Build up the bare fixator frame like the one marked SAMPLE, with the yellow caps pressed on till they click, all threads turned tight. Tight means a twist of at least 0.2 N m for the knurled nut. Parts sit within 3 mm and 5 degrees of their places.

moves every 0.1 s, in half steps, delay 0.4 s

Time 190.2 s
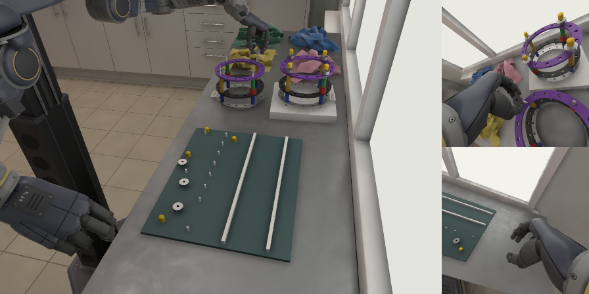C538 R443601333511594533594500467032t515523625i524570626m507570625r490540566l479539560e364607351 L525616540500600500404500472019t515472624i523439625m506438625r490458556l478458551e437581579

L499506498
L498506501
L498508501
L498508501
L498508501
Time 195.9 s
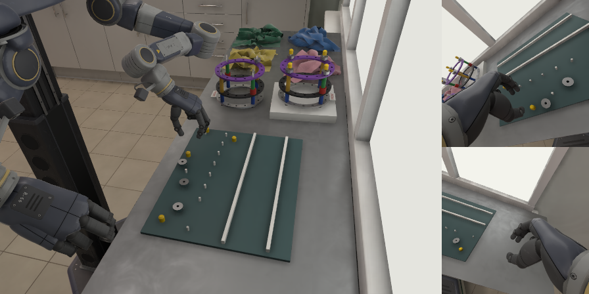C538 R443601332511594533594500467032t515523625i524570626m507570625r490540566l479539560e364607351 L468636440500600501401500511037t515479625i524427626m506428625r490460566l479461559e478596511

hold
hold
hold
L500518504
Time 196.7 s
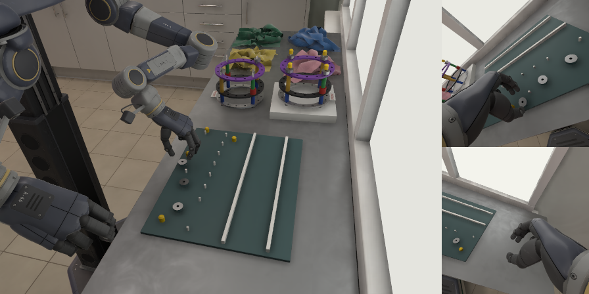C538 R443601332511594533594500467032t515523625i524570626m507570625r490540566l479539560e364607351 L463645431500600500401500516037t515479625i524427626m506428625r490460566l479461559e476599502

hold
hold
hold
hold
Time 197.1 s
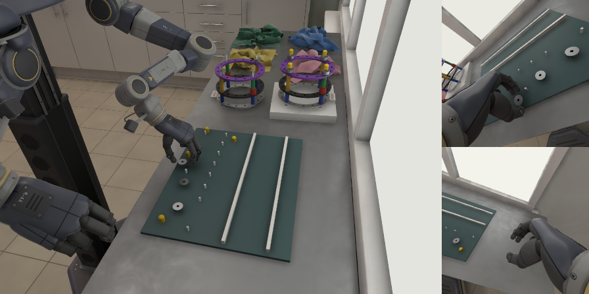C538 R443601332511594533594500467032t515523625i524570626m507570625r490540566l479539560e364607351 L463652431500600500401500516037t515479625i524427626m506428625r490460566l479461559e474602504

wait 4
Lt500494500i500506500m500505500
hold
Li500506500m500505500
Lt500495500i500506500m500505500
Lt500495500i500506500m500505500
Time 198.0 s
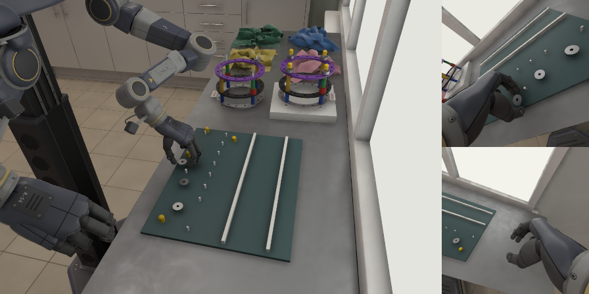C538 R443601332511594533594500467032t515523625i524570626m507570625r490540566l479539560e364607351 L463653431500600500401500516037t515479625i524427626m506428625r490460566l479461559e475602504

Lt500495500i500506500m500505500
Lt500499499i499502499m500501499
Lt500494498i499503499m500502499r500500499
L497500503t501489497i499504498m500504498r500500497l500500498
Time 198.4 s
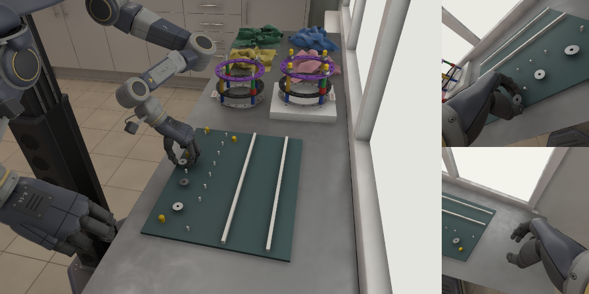C538 R443601332511594533594500467032t515523625i524570626m507570625r490540566l479539560e364607351 L463653431500600500401500516024t515473625i524435626m506434625r490460566l479461559e475602504

Lt501487496i499506498m500505498l501500497
L499488503t501488497r500500497
L499466503m499506498r500500497l501499497
L500442506r500500497
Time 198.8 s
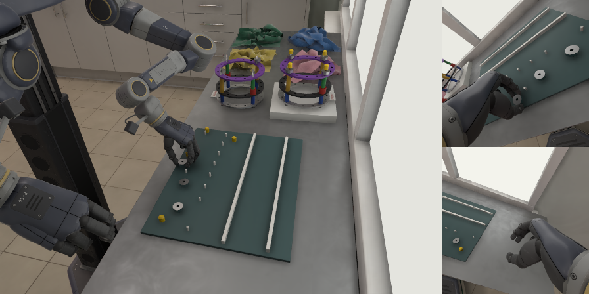C538 R443601332511594533594500467032t515523625i524570626m507570625r490540566l479539560e364607351 L463653431500600500401500516020t515472625i524438626m506436625r490460566l479461559e475602504

L505422513r500500497l500500498e514470498
L520420531500498500500r500500497l500500498e519464518
L537436556500496500500e517470556
L552456576500496500500r500499497l500499498e509476587
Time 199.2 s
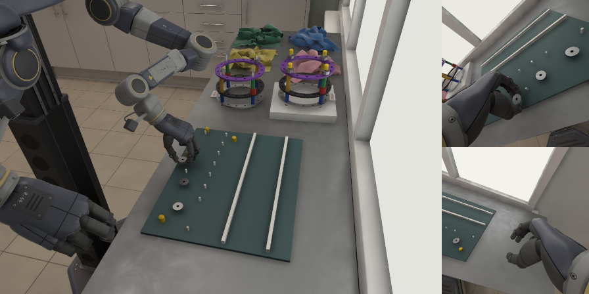C538 R443601332511594533594500467032t515523625i524570626m507570625r490540566l479539560e364607351 L463650431500600500401500516019t515470624i524438625m506436625r490460562l479461556e475601504

L558468586500496500500e501478604
L557472589e489478607
L556472587502496499500r499499499l500499499e481480608
L557472584e470480604
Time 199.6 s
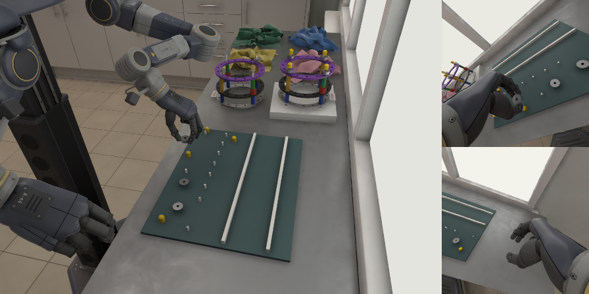C538 R442601332511594533594500467032t515523625i524570626m507570625r490540566l479539560e364607351 L467634438500600500401500515018t515470624i524438625m506436625r490460559l479460553e479595510

L557474584500496500500e461480603
L558474586500496500500r500498499e454480596
L558472586499496498500e448480587
L556472587499496498500e444482578
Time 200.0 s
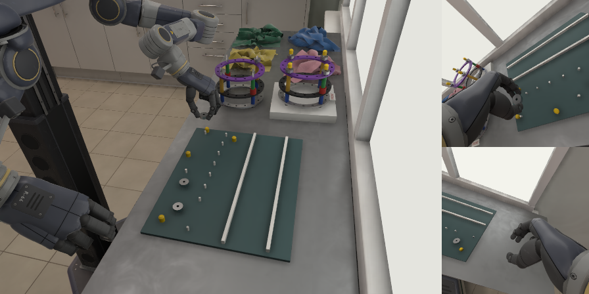C538 R443601333511594533594500467032t515523625i524570626m507570625r490540566l479539560e364607351 L481627457500600500401500512018t515470624i524438625m506436625r490459557l479459552e477590534

L556474587500496500500e444484567
L557474584500496500500e446488558
L557472584500496500500e452486546
L557474582502496499500e459488537
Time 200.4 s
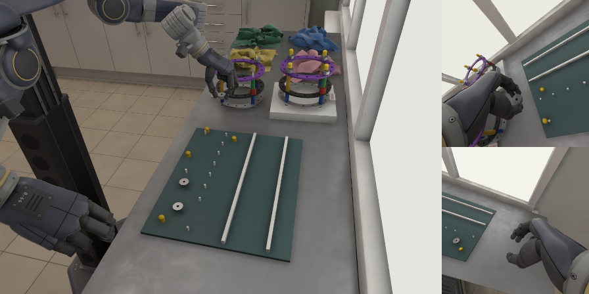C538 R443601332511594533594500467032t515523625i524570626m507570625r490540566l479539560e364607351 L494622475500600500400500509018t515470624i524438625m506436625r490457556l478459551e467586555

L554474581501496497500e461488532
L548482571499496498500e469488524
L538494558e478498514
L526506541500498500500
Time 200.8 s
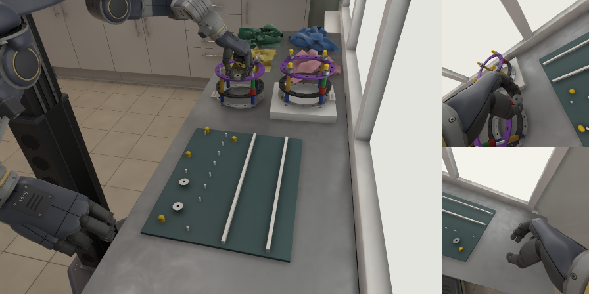C538 R443601332511594533594500467032t515523625i524570626m507570625r490540566l479539560e364607351 L507616494500600500400500507018t515470624i524438625m506436625r490457556l478459551e455582568

L513518521
L502520506
L498510501
hold
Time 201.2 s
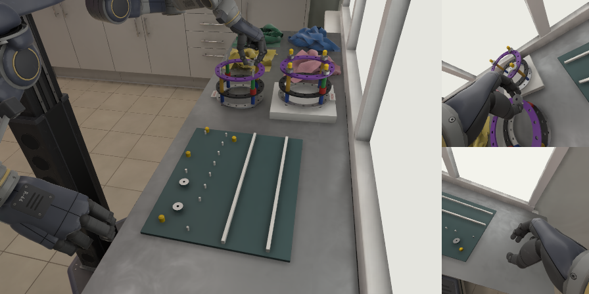C538 R443601333511594533594500467032t515523625i524570626m507570625r490540566l479539560e364607351 L518612509500600500400500504018t515470624i524438625m506436625r490457556l478459551e448580574

hold
hold
hold
hold
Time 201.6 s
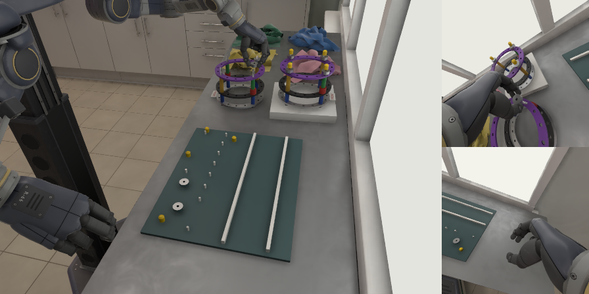C538 R443601333511594533594500467032t515523625i524570626m507570625r490540566l479539560e364607351 L520616512500600500400500504018t515470624i524438625m506436625r490457556l478459551e446583574

L497500499
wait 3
L496500500
L494504500
L494506500
L496506500
L498506501
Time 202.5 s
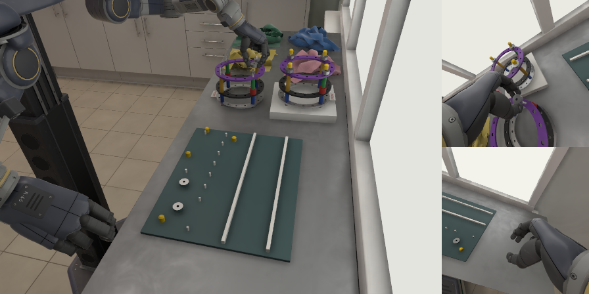C538 R443601333511594533594500467032t515523625i524570626m507570625r490540566l479539560e364607351 L520616511500600500400500504018t515470624i524438625m506436625r490457556l478459551e447583574

L499508503
L499510503
L496512502
L499498503500500500500
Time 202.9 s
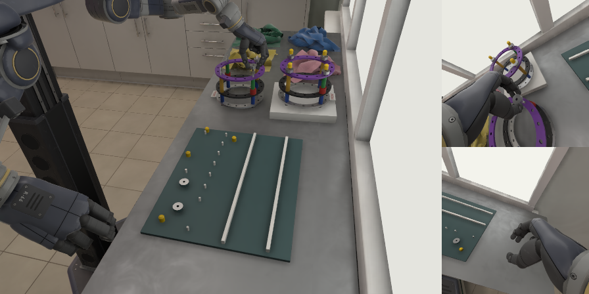C538 R443601333511594533594500467032t515523625i524570626m507570625r490540566l479539560e364607351 L519617511500600500400500504018t515470624i524438625m506436625r490457556l478459551e446584574

hold
L499500503
hold
hold
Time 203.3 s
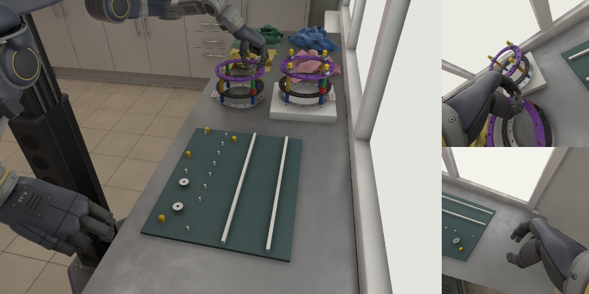C538 R442601332511594533594500467032t515523625i524570626m507570625r490540566l479539560e364607351 L519619511501600500400501504018t515470624i524438625m506437625r490457556l478459551e446585574

hold
hold
L498496501
L498494501
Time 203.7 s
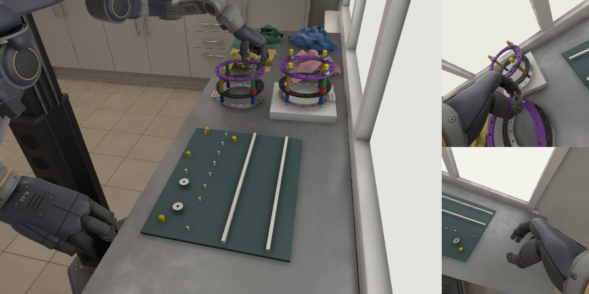C538 R443601333511594533594500467032t515523625i524570626m507570625r490540566l479539560e364607351 L519618511500600500400500504018t515470624i524438625m506437625r490457556l478459551e446585574

L498494501500498500500
L499496503
L499500503500500500500
L499504503
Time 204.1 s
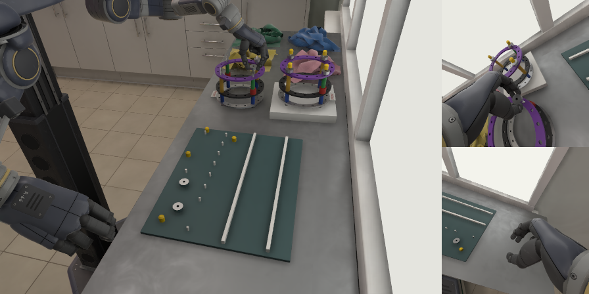C538 R443601333511594533594500467032t515523625i524570626m507570625r490540566l479539560e364607351 L519618511500600500400500504018t514470624i524438625m506437625r490457556l478459551e446585574

L499508503
L498508501
L498510501
L498510501
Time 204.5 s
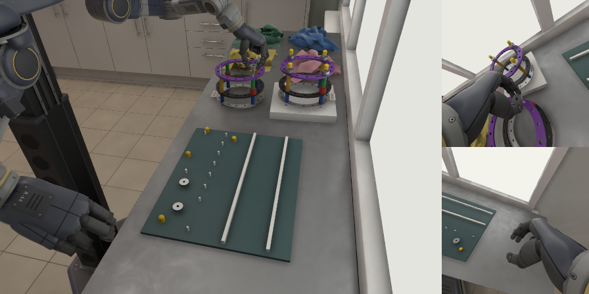C538 R443601332511594533594500467032t515523625i524570626m507570625r490540566l479539560e364607351 L519618511500600500400500503018t514470624i524438625m506437625r490457556l478459551e446584574

L498510501
L498510501
L498508501
L498508501
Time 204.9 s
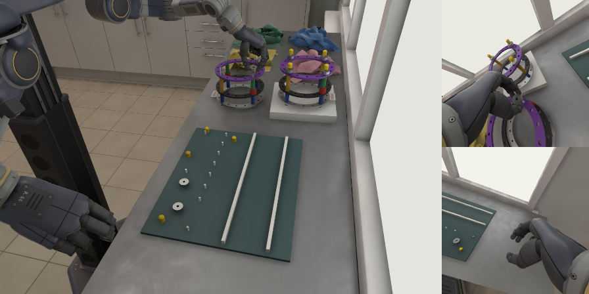C538 R443601333511594533594500467032t515523625i524570626m507570625r490540566l479539560e364607351 L519620511500600500400500503018t514470624i524438625m506437625r490457556l478459551e445586574

L498510501
L498510501
L498506501
hold
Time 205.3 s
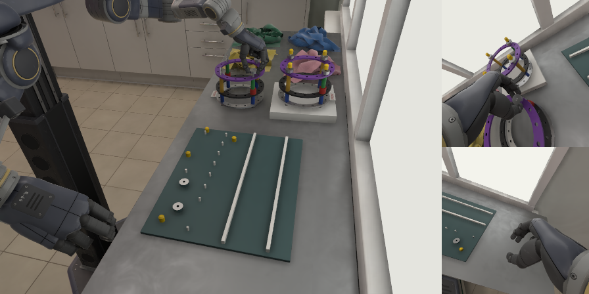C538 R443601333511594533594500467032t515523625i524570626m507570625r490540566l479539560e364607351 L519622511500600500400500503018t514470624i524438625m506437625r490457556l478459551e445587573

hold
Lt501493499i499504499m500503499
Lt500499500i500501500m500501500
Lt500501500i500499500m500499500
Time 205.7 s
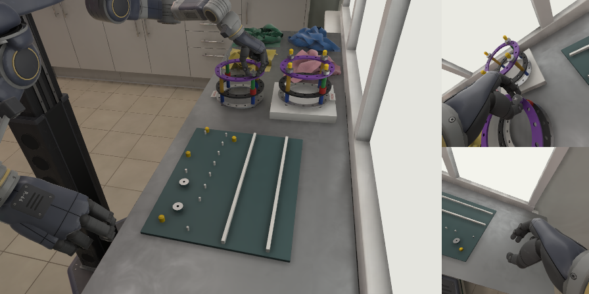C538 R443601333511594533594500467032t515523625i524570626m507570625r490540566l479539560e364607351 L519624511500600500400500503018t514471624i524438625m506437625r490457556l478459551e444588573

Lt500502500i500497500m500497500
Lt500503500i500496500m500496500
Lt501506500i500492500m500493500r500501501l500501501
Li500492500m500494500r500501502l500501504
Lr500502506l500501503
Lm501498500r500501504l501501506
Lr500503504
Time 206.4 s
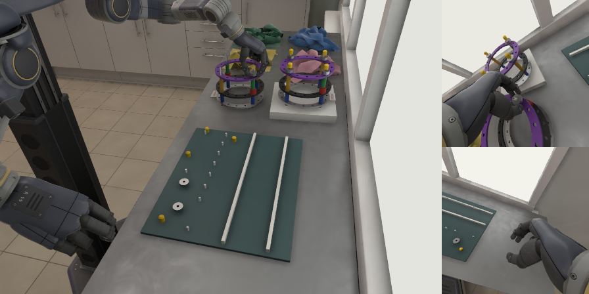C538 R443601333511594533594500467032t515523625i524570626m507570625r490540566l479539560e364607351 L519624511500600500400500503024t514473624i524436625m505434625r490457556l478459551e444588573

L498498501r500502504l501501504
L498496501
L498488501
L498476501r500499501
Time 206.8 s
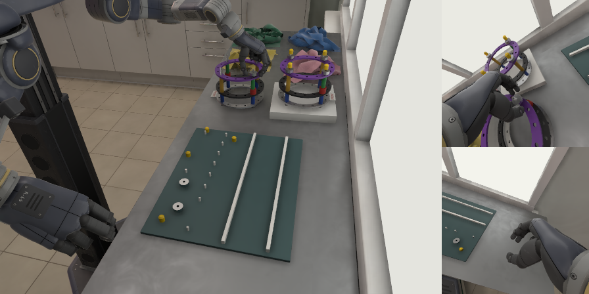C538 R443601333511594533594500467032t515523625i524570626m507570625r490540566l479539560e364607351 L519624511500600500400500503036t515478624i524428625m506428625r490459561l478460555e444588573

L495460498r500499501e510472504
L490442487r500499501
L483444470
L469474442500502500500r500500501
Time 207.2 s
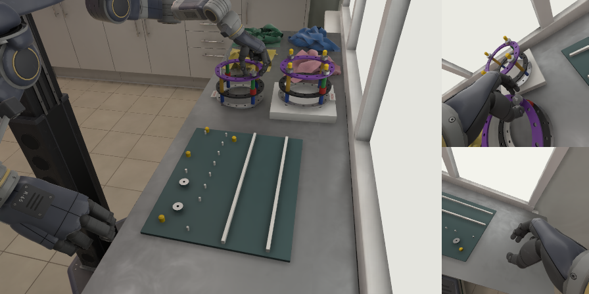C538 R443601333511594533594500467032t515523625i524570626m507570625r490540566l479539560e364607351 L519623511500600500400500503036t515479624i524428625m506428625r490461564l479461559e445588573

L458504420e546494470
L453520414e550500464
L453522414e553506456
L453524414e555512446
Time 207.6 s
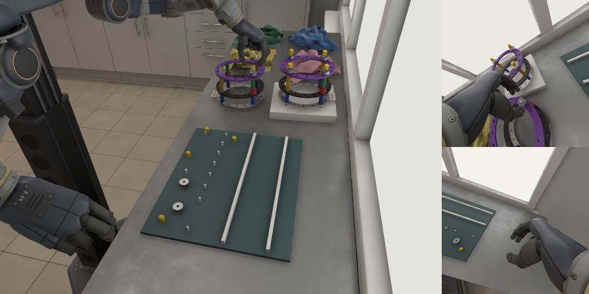C538 R443601333511594533594500467032t515523625i524570626m507570625r490540566l479539560e364607351 L518613508500600500400500503036t515479624i524428625m506428625r490460565l479461559e449582573

L453524416500502500500e556512437
L453524416e555512429
L453524416e553510421
L453524416e548514414
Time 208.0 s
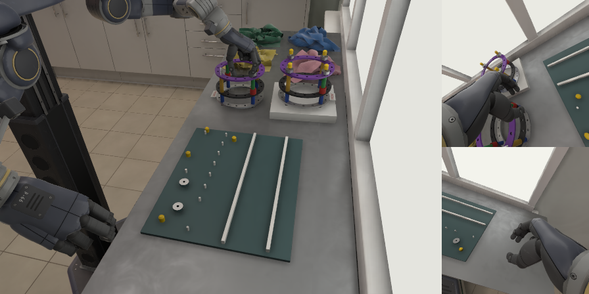C538 R443601332511594533594500467032t515523625i524570626m507570625r490540566l479539560e364607351 L508615489500600500400500504036t515479624i524428625m506428625r490460566l479461559e459582565

L453524416498502501500e541514407
L453526416e534516405
L453524416e528516401
L453524416500502500500e520514398
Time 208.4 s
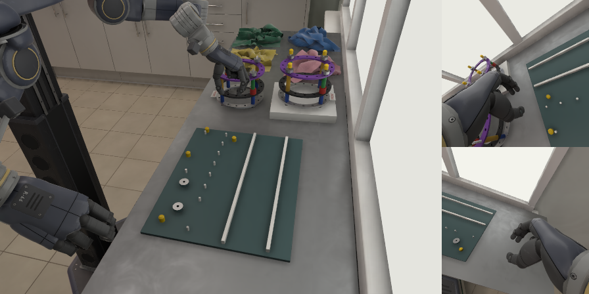C538 R443601332511594533594500467032t515523625i524570626m507570625r490540566l479539560e364607351 L498621470500600500400500505036t515479624i524428625m506428625r490460566l479461559e471584549

L453524416e512514399
L454524417e504514401
L454524417e495512402
L453524416e489510403
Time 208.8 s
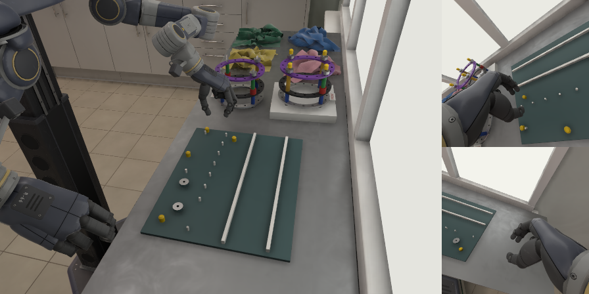C538 R443601332511594533594500467032t515523625i524570626m507570625r490540566l479539560e364607351 L488626451500600500400500505036t515479624i524428625m506428625r490460566l479461559e479587528

L454522417500502500500e483508407
L456520423e479504415
L463524433
L473530451
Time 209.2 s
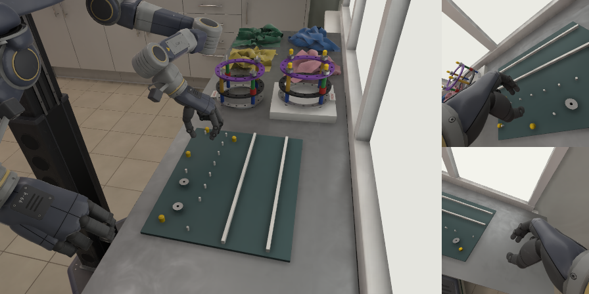C538 R443601332511594533594500467032t515523625i524570626m507570625r490540566l479539560e364607351 L478632432500600500400500506036t515479624i524428625m506428625r490460566l479461559e480590506

L481534471498502501500
L490530487
L497522499
L499510503
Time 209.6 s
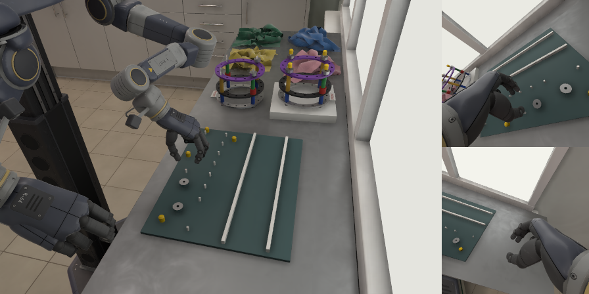C538 R442601332511594533594500467032t515523625i524570626m507570625r490540566l479539560e364607351 L469638415500600501400500507036t515479624i524428625m506428625r490460566l479461559e475592487

L499502503
hold
hold
L495518504
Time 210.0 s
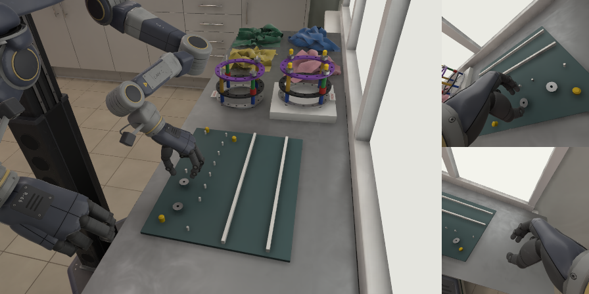C538 R443601332511594533594500467032t515523625i524570626m507570625r490540566l479539560e364607351 L466644410499600500400499508036t515479624i524428625m506428625r490460566l479461559e473595483

L494536507e494512502
L496538506e494512502
L499528503e496510502
L498516501
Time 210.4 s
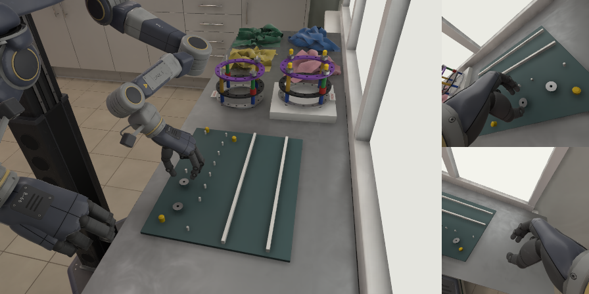C538 R443601332511594533594500467032t515523625i524570626m507570625r490540566l479539560e364607351 L466645410500600500400500508036t515479624i524428625m506428625r490460566l479461559e472595483

hold
L499498503499500498500
hold
hold
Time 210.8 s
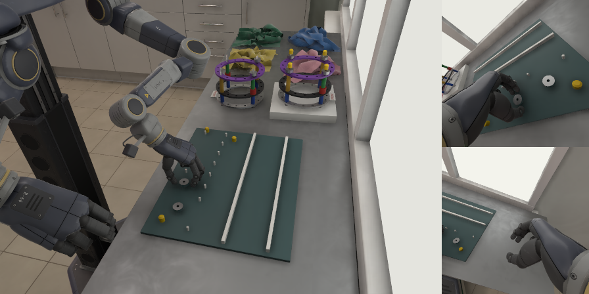C538 R443601332511594533594500467032t515523625i524570626m507570625r490540566l479539560e364607351 L466653410499600500400499508036t515479624i524428625m506428625r490460566l479461559e471598484

hold
hold
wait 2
L500500504
hold
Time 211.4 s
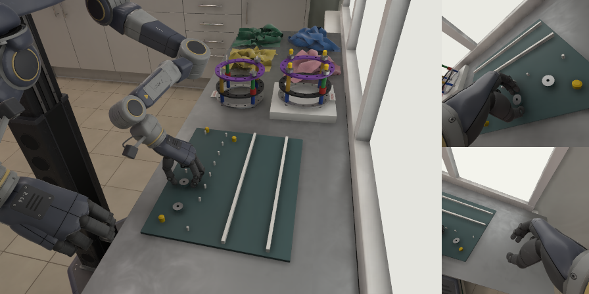C538 R443601332511594533594500467032t515523625i524570626m507570625r490540566l479539560e364607351 L466653410500600500400500508036t515479624i524428625m506428625r490460566l479461559e471598484

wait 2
Lt500495500i500505500m500505500
hold
Lt500495500i500505500m500505500
Lt500495500i500505500m500505500
Lt500496500i500505500m500505500
Lt500495500i500505500m500505500
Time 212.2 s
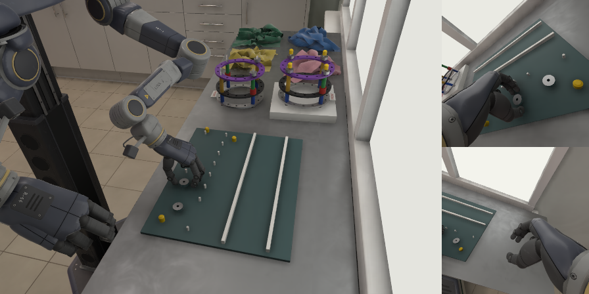C538 R443601332511594533594500467032t515523625i524570626m507570625r490540566l479539560e364607351 L466653411500600500400500508034t515478624i524429625m506428625r490460566l479461559e471598484

Lt500501500i500505500m500506500
Lt500496499i499501499m500502499
Lt501491497i499502499m500502498r500499498l500500499
Lt502485496i499503499m500503498r500500497l500500497
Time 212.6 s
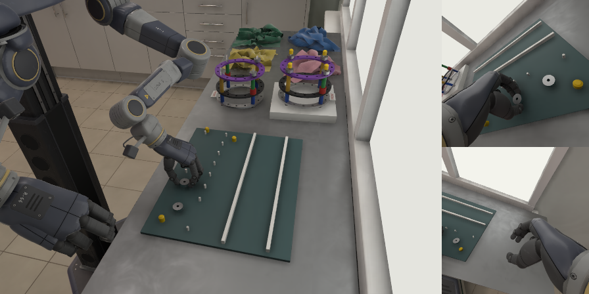C538 R443601332511594533594500467032t515523625i524570626m507570625r490540566l479539560e364607351 L466653411500600500400500508022t515472625i524435625m506435626r490460566l479461559e471598484

L496486502t501487497l501500497
L497466503t501489497i499506498m499506498r500500497
L500442506i499507498r500500497l501499498
L502422514500498500500r500500497l500500498e515466500
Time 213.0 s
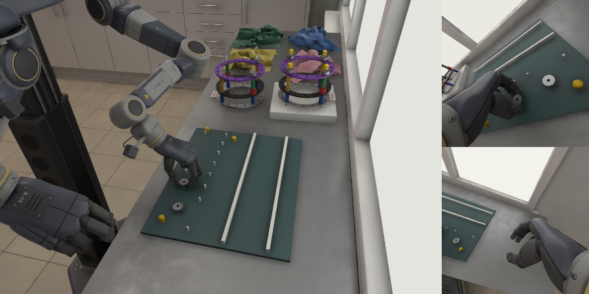C538 R443601332511594533594500467032t515523625i524570626m507570625r490540566l479539560e364607351 L466653411500600500400500508020t515472624i524437625m507437625r490460566l479461559e471598484

L507422536e523466518
L515438567500496500500r500500497l500500498e526484552
L521456591e528490575
L521470600500496500500e531468584
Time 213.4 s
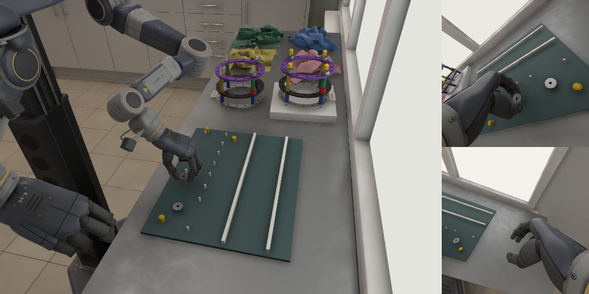C538 R443601332511594533594500467032t515523625i524570626m507570625r490540566l479539560e364607351 L466646411500600500400500508018t515470624i524436625m506437626r490460562l479461556e472596484

L521476602t500490497r499499498l500499498e535438592
L521476602500498500500e530416596
L521476602501496502500e519412601
L522476604r500498499l500499499e500434608
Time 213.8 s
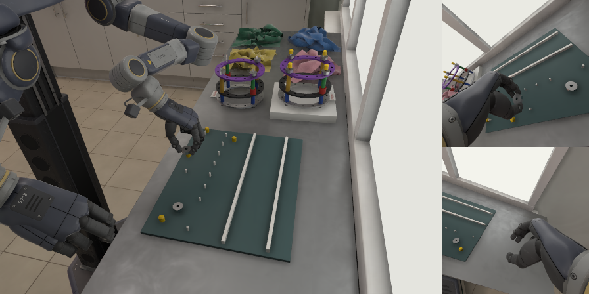C538 R443601332511594533594500467032t515523625i524570626m507570625r490540566l479539560e364607351 L469632424500600500400500505018t515470624i524437625m506437625r491460559l479461553e478591494

L522476604502496499500e486464615
L522476604500496500500e468480620
L521476602500496500500e456480627
L521478602e439474623
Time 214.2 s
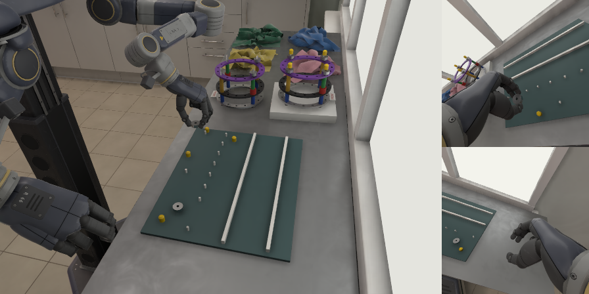C538 R443601332511594533594500467032t515523625i524570626m507570625r490540566l479539560e364607351 L474627446500600499400500503018t515470624i524437625m506437625r490459557l478460552e484575516

L523476601502496499500e426476623
L524476603e407478618
L522476604501496502500e390496610
L522476604500496500500
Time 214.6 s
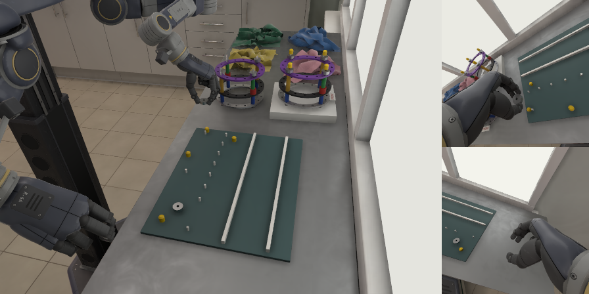C538 R443601332511594533594500467032t515523625i524570626m507570625r490540566l479539560e364607351 L480622468500600499400500500018t514470624i524437625m506437625r490458556l478459551e478569543

L521476602500496500500
L521478595500496500500
L519484585
L514496570502498499500e421500525
